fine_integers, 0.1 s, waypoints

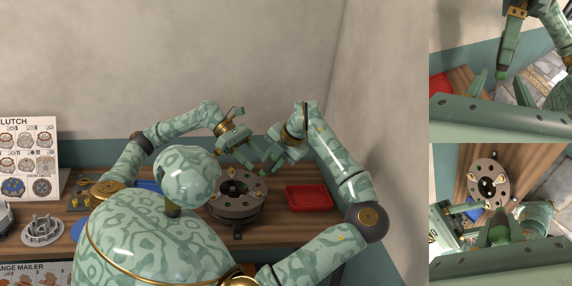R 490 -40 305, 1 42 -91, 1 -91 -42, 29. L 491 10 288, 1 -91 -42, -100 0 -1, 52. Base. Camera -330 -537 991, 63 55 -55, 66 -75 2
49044,-3992,30477,-27060,-91,-117,2889,49105,975,28752,15218,-15303,9831,5228,0,0,0

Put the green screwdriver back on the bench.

49071,-4041,30505,-27019,-241,-173,1894,49077,-921,28101,15220,-15234,9786,5228,-8,-2,0
